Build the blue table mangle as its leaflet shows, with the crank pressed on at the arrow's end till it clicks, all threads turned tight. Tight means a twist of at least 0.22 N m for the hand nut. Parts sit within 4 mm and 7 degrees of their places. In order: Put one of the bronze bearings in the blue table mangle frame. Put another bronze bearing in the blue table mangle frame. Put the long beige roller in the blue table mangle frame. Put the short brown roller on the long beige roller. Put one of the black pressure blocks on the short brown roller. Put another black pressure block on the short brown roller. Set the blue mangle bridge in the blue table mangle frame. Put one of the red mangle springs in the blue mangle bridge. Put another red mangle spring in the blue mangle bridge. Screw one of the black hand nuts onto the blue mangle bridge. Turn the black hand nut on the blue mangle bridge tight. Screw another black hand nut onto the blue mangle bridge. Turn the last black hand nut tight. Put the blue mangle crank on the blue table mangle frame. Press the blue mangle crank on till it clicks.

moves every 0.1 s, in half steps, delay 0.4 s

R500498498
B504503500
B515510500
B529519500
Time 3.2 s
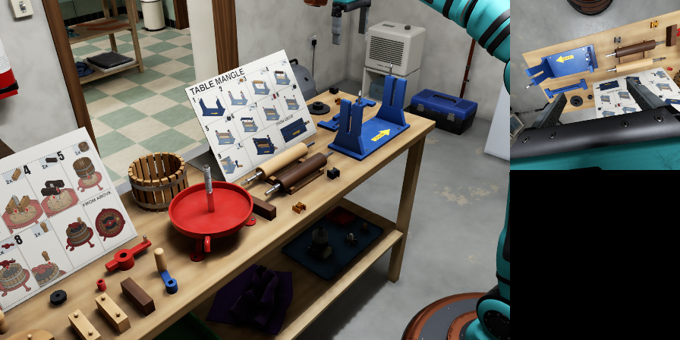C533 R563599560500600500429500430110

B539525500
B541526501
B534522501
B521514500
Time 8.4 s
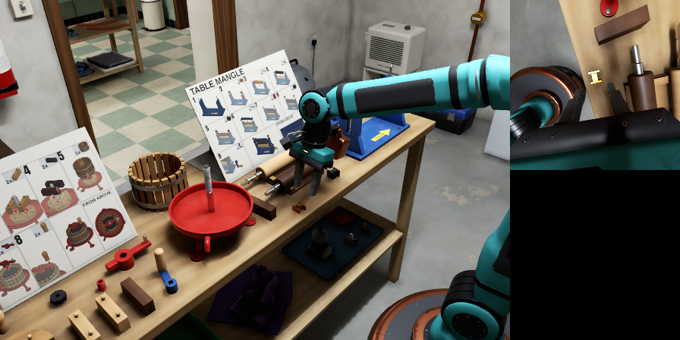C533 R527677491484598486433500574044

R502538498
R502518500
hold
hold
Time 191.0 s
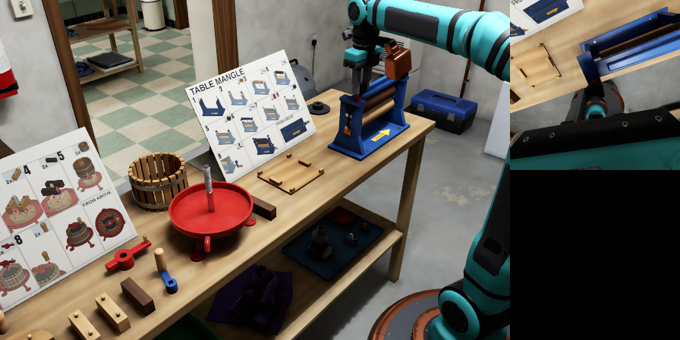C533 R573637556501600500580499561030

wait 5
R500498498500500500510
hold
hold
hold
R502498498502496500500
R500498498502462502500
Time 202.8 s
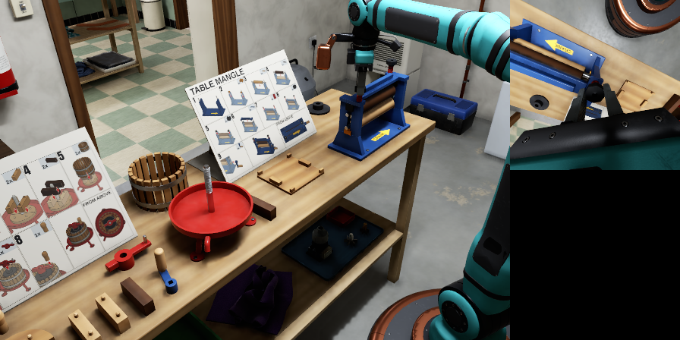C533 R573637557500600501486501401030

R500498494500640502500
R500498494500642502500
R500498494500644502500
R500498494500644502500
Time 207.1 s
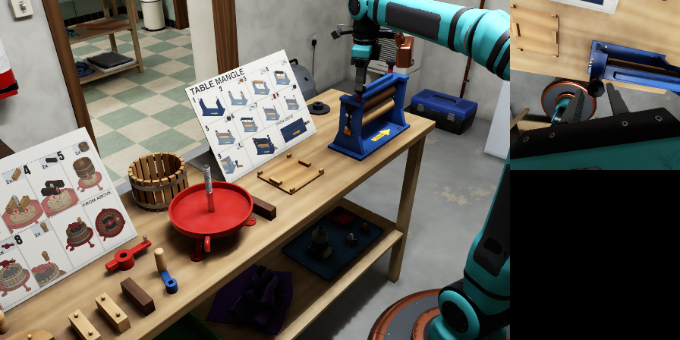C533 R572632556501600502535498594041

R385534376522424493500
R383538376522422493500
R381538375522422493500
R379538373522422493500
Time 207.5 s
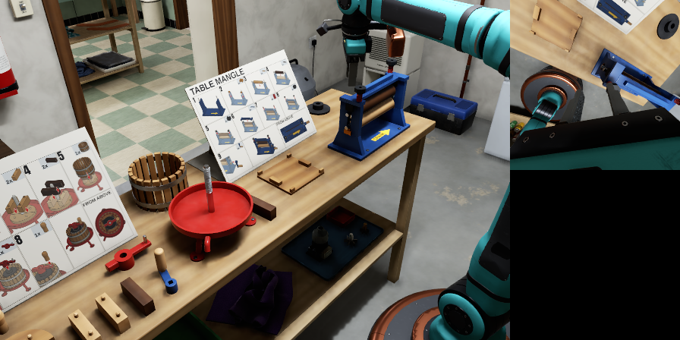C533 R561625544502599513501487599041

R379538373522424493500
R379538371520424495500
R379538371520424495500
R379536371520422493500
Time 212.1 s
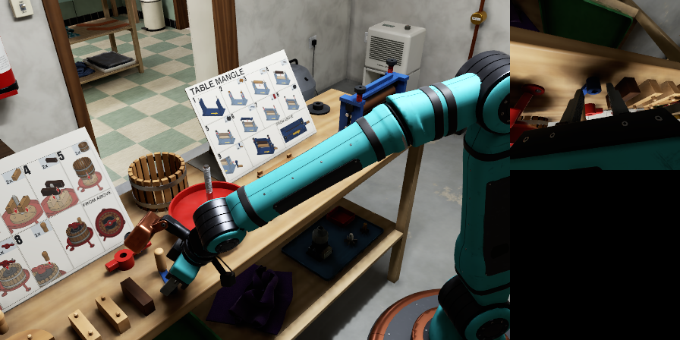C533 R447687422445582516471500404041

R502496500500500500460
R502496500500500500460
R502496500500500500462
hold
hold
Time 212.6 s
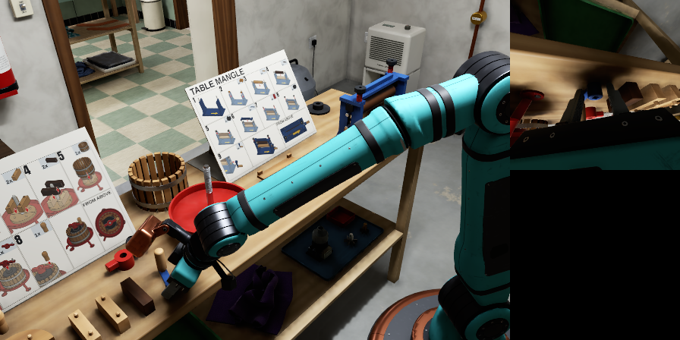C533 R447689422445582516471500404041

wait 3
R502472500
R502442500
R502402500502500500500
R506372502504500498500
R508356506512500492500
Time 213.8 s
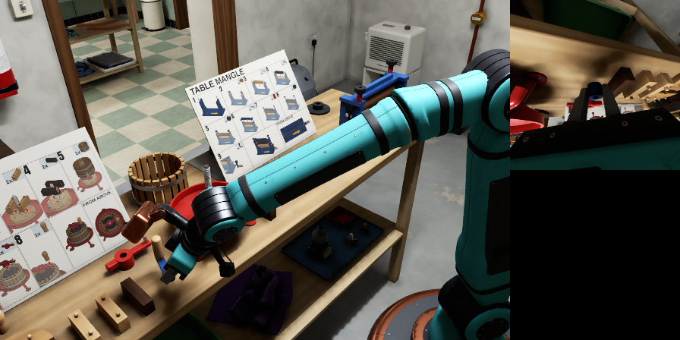C533 R447677422446582517471501404025

R551390584507516478500
R558414604499522480500
R564432618491526482500
R569452627485528485500
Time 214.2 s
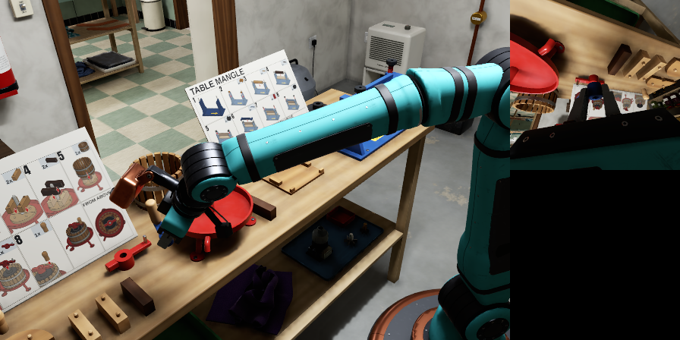C533 R450653425453585525471513405025

R569466631480530487500
R569480633478530489500
R569490635476530491500
R567500635474528493500
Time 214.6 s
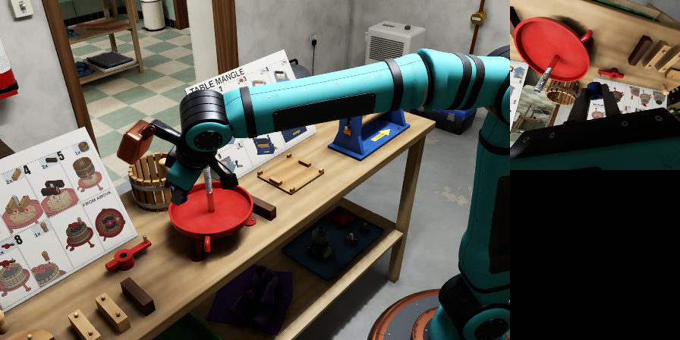C533 R458638440466589530463517409025

R565508635472528497500
R563514634472526499500
R561516632472526501500
R563516632472526501500
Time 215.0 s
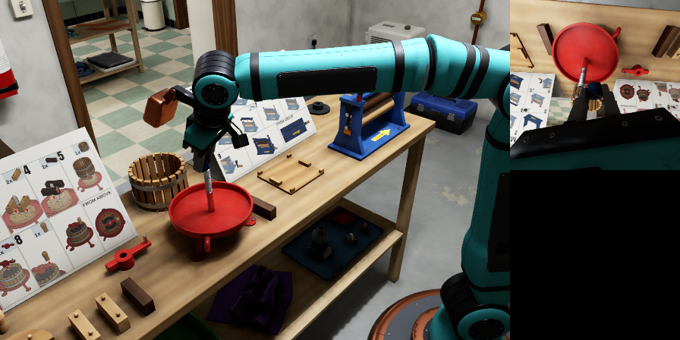C533 R468634462477595523450509414025

R565516629472526503500
R567514629472526507500
R569512627472526509500
R573508625473526513500
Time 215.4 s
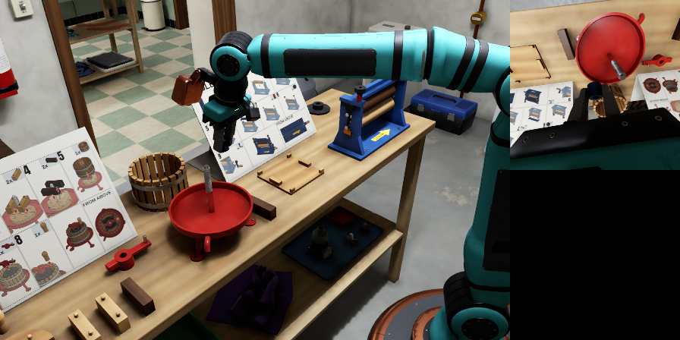C533 R478636483481598510437496422025

R575508623473526513500
R580504621475524517500
R582502619475524517500
R586498617477526519500
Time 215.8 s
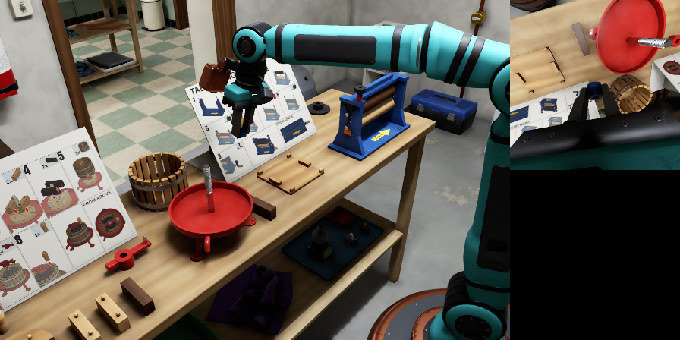C533 R488639504479598496427482434025

R590496615479526521500
R592492613481526521500
R592490613483526521500
R588490615483526519500
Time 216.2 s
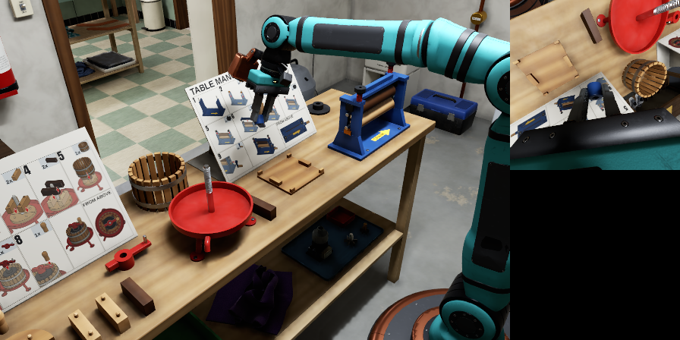C533 R500640524469594485421466449025

R584492619481526517500
R577492623481524513500
R573494627480522509500
R569498629480520505500
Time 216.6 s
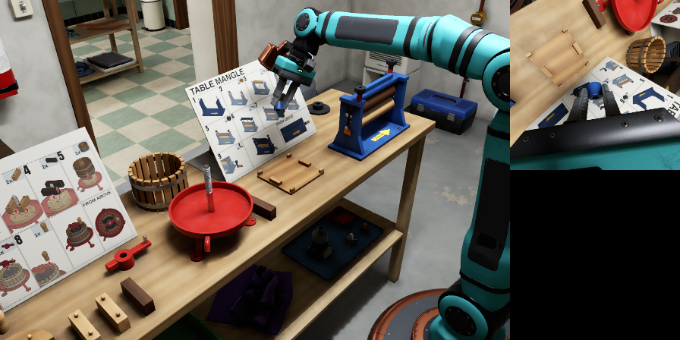C533 R514639543456587479420451466025

R569500629478518503500
R569504627478516503500
R571506627478516503500
R575510623478514501500
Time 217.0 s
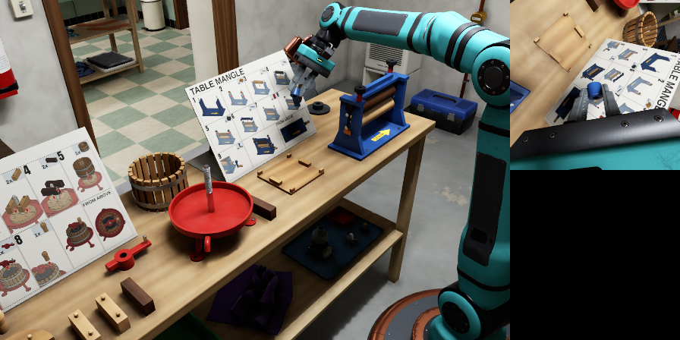C533 R527638564446581477421442483025

R580514621478514501500
R584518615478514501500
R588522611478512501500
R592524607478512501500
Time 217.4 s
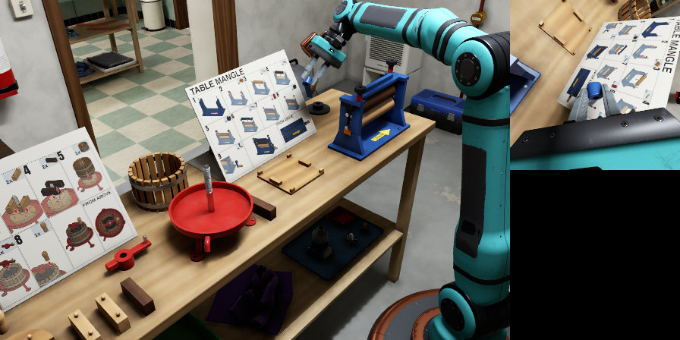C533 R538639585442576472421439498025

R596528602480510501500
R603534594480510501500
R607538584480508503500
R615544570482508505500
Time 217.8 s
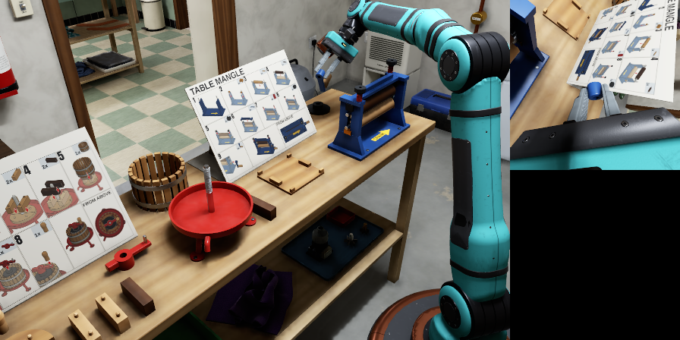C533 R551642605439572468422439512025

R622548559482508507500
R627550541484508509500
R631548529486510509500
R633548517488510512500
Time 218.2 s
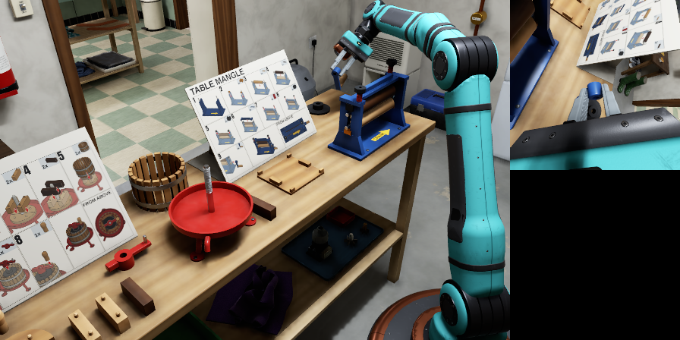C533 R567648622436568463423441524025

R638544509489512514500
R638540501491512516500
R640532497493514518500
R640524491495516518500
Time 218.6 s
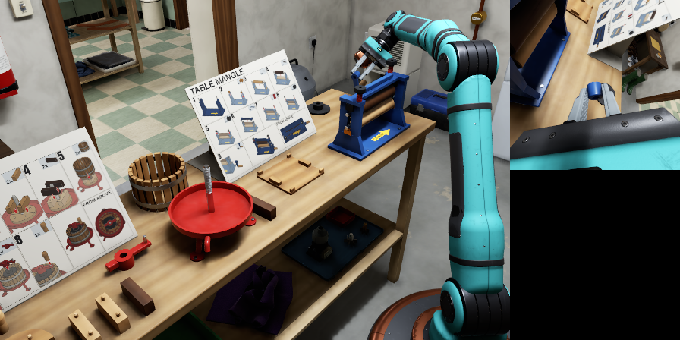C533 R587656630431560460427440534025

R640520489497516518500
R631516483499516518500
R613512478499514516500
R575506481500510512500
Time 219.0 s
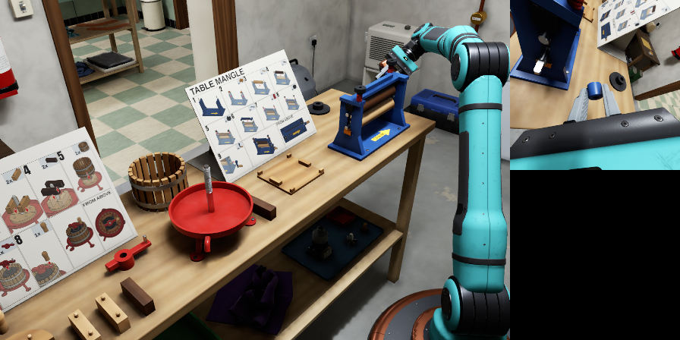C533 R610663632424552462435436542025

hold
hold
hold
hold
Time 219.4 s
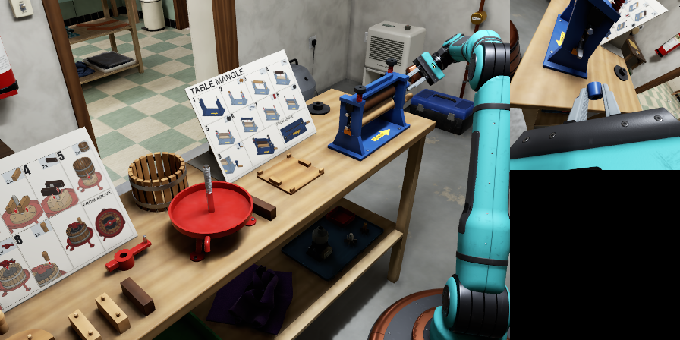C533 R631667630415543469447431548025

hold
hold
R500496496
R498496494
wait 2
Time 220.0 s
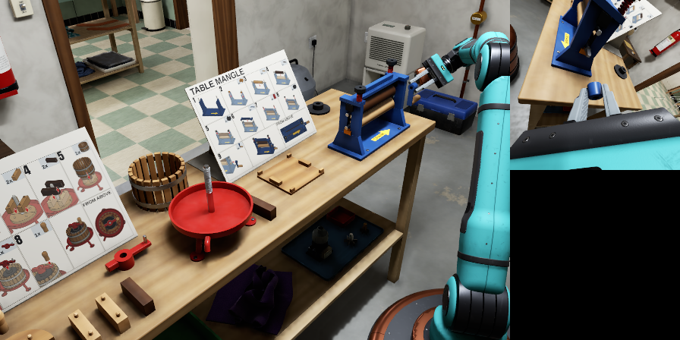C533 R636667629414541470450430550025

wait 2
R494498488
R489498478500502500500
R481496471
R477496469
R475496471
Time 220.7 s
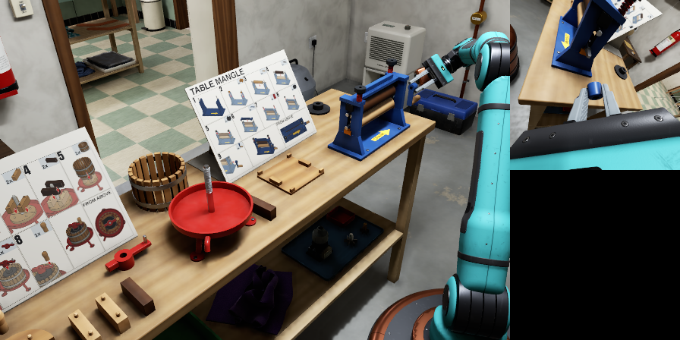C533 R636667629414541470450430550025

R475498471
R475496471
R475494471
R475496473
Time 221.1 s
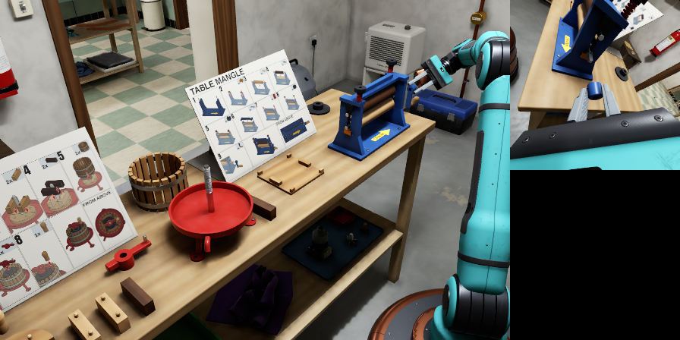C533 R633667625413541471450430550025

R475496473
R477496475
R481496479
hold
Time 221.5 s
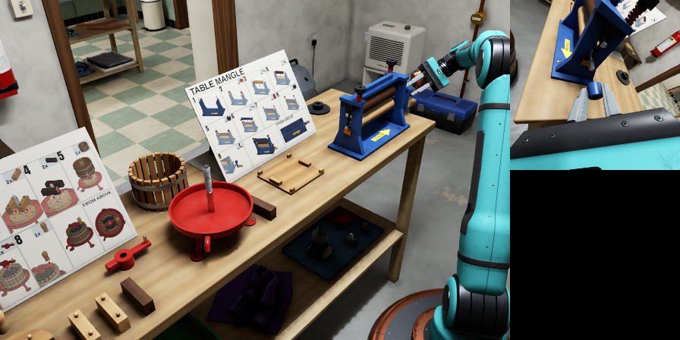C533 R629667621413541471450430550025

hold
hold
hold
hold
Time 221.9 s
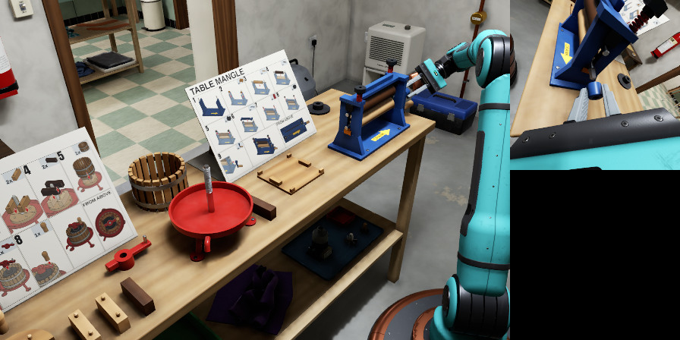C533 R626667617413541471450430550025

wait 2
R498496496502500502500
R496496496506500504500
R494496492508502506500
R492496492510502506500
R490498488508502506500
R488498488
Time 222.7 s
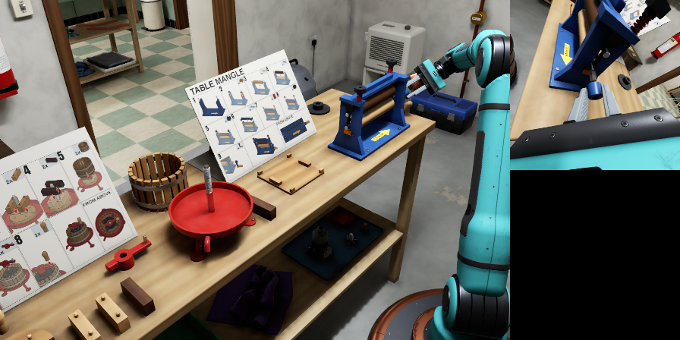C533 R625667617413541471450429550025

R488498488
R488496488
R488496488
R488496488
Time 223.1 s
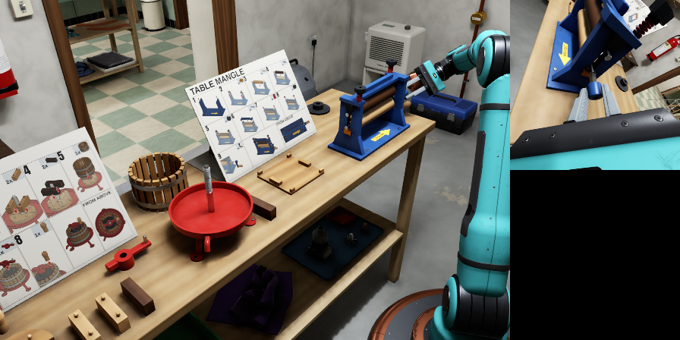C533 R624667616412539474453425547025

R489496486
R489496486
R489496486
R490496488
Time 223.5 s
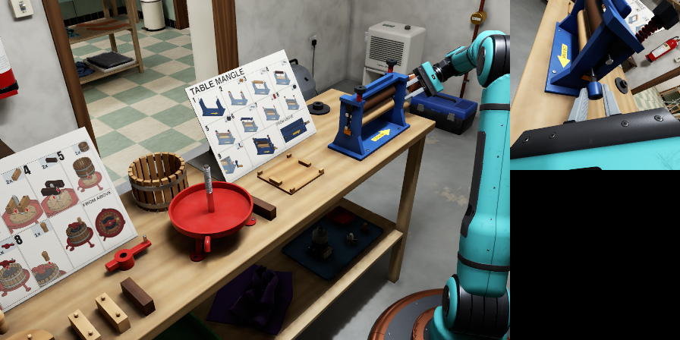C533 R622667614411538474454425547025

R490496488
R492496490
R492496490
hold
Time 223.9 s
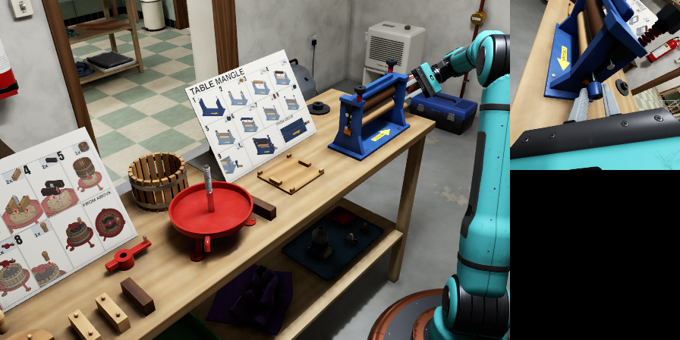C533 R620668612411538474454425547025

R496496494
hold
hold
R502496498
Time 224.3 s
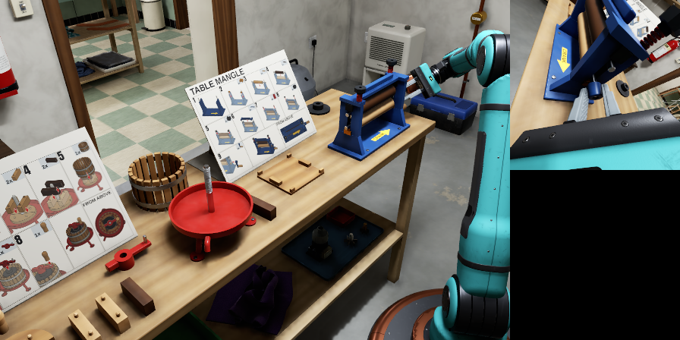C533 R619668611411538474454425547025

R506496502
R506496504
hold
hold
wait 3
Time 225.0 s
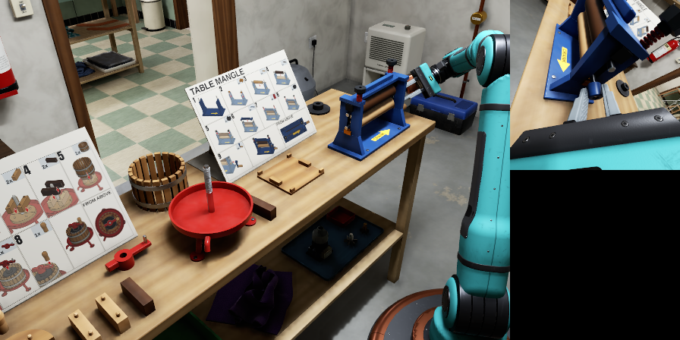C533 R619668612411539474453425547025

hold
hold
hold
hold
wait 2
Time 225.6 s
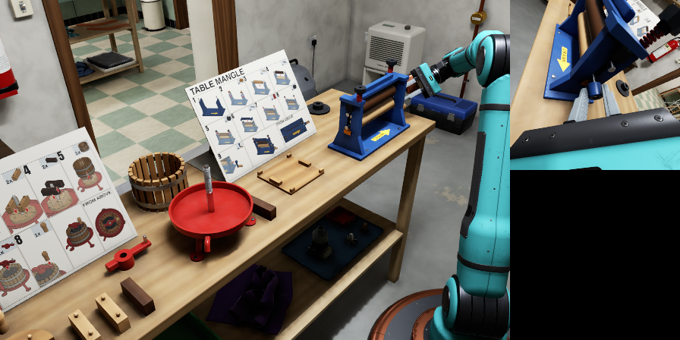C533 R619668612412539474453425547025

hold
hold
R504496500496500496500
R504496500490500490500
R504496500487500485500
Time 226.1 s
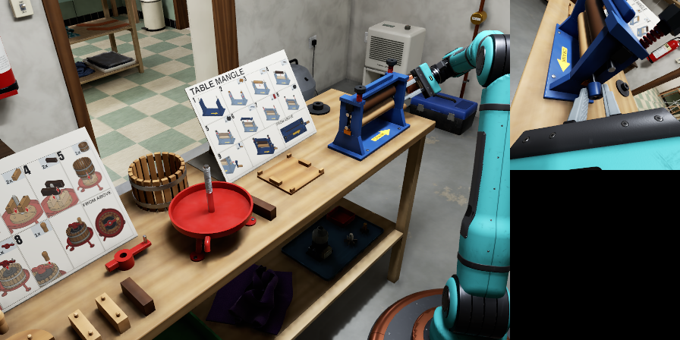C533 R619668612412539474453425547025

R504496500485500485500
hold
R504496500494500494500
hold
hold
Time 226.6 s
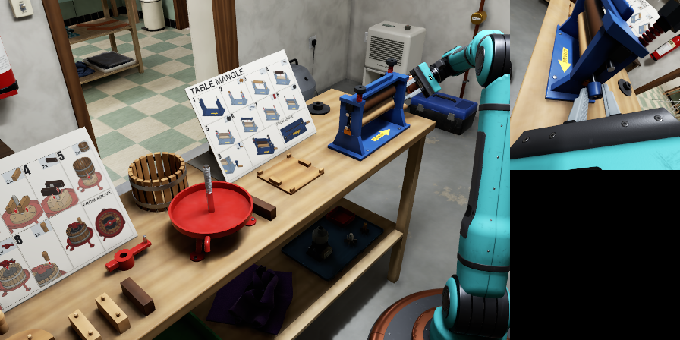C533 R619668612413541472451429550025

hold
R500496498
hold
hold
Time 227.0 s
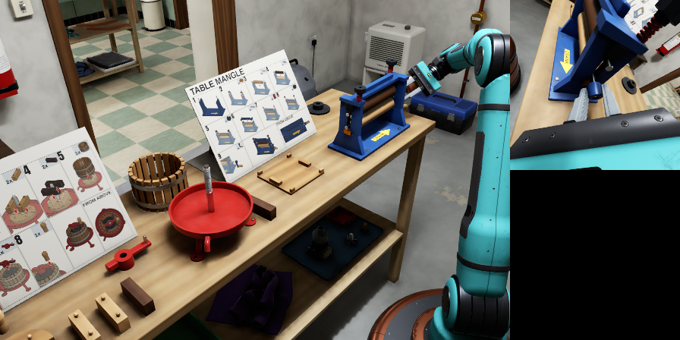C533 R619668612415544470447433553025

hold
R500496498
hold
hold
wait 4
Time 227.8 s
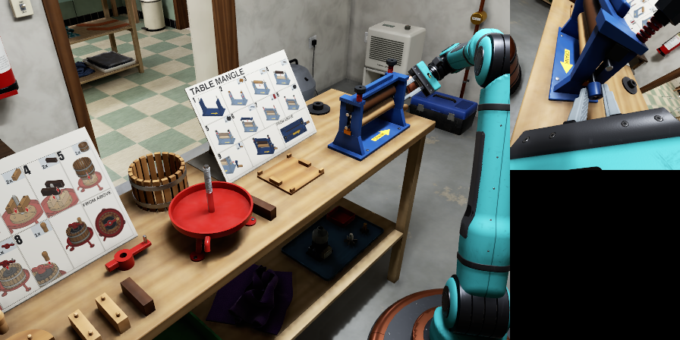C533 R619668612415544470447434553025

hold
R500496498500500500511
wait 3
R500498496
hold
hold
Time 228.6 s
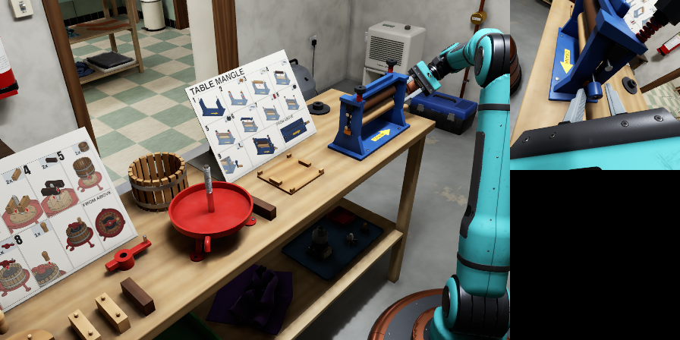C533 R619667612415544470447434553036

hold
R500498498500500500464
hold
hold
hold
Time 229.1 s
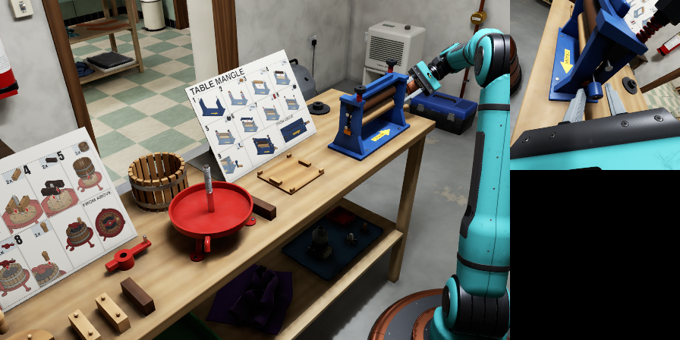C533 R619668612415544470447434553036

R500496498502500500500
R500496498508500506500
R502496498514500513500
R504496500519500519500
R504496500521500521500
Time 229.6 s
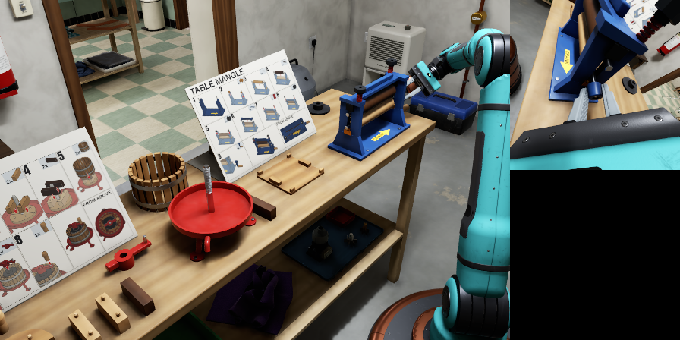C533 R619668612415544470447434553025

hold
hold
hold
R502496498502500502511
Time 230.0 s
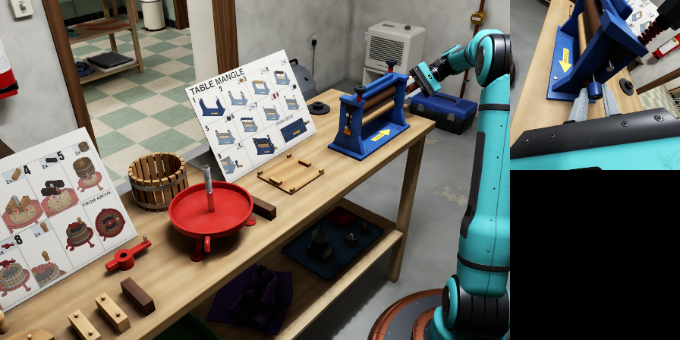C533 R619668612413541472451428549025

hold
hold
hold
hold
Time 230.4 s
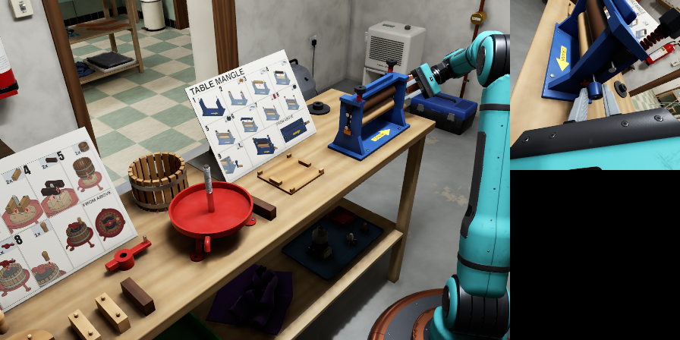C533 R619668612411537475455422544025

R500498498
hold
hold
hold
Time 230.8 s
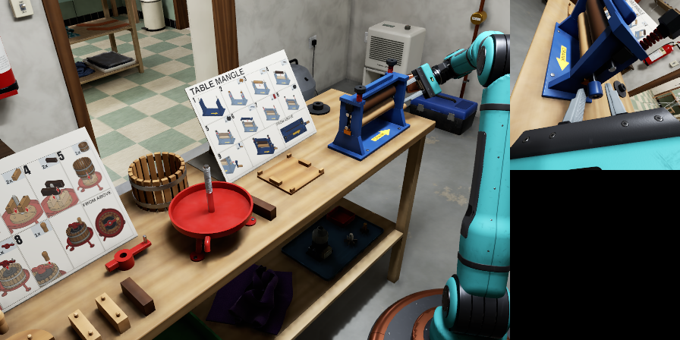C533 R619667612410536475456422544036

hold
R510492500
R522484505
R540470511500502498500
R553456516502502494500
R559436516504502488500
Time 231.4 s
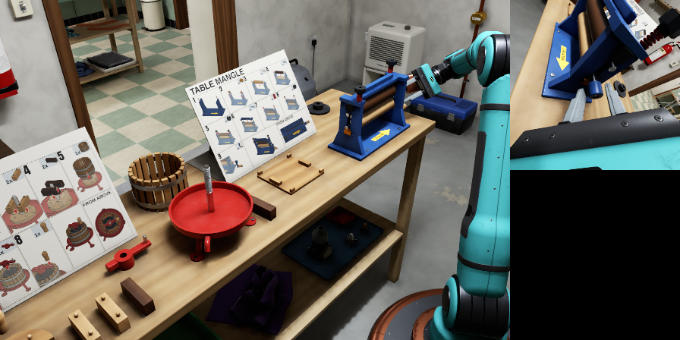C533 R619668612410536475456422544036

R557420516505500482500
R548408512505500476500
R536406509507500474500
R524420505507500476500
